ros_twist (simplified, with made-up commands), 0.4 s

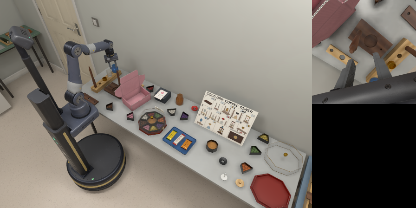R 503 14 339, 0 -1 -100, -80 60 -1, 38. Base. Camera -489 -1210 1476, 54 42 -73, 58 -81 -4

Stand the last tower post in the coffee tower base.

twist: {linear: {x: -0.047, y: 0.139, z: 0.007}, angular: {x: 0.00, y: 0.00, z: 1.30}}
gripper: {position: 0.038}
cmd_vel: {linear: {x: 0.000, y: 0.000}, angular: {z: 0.000}}
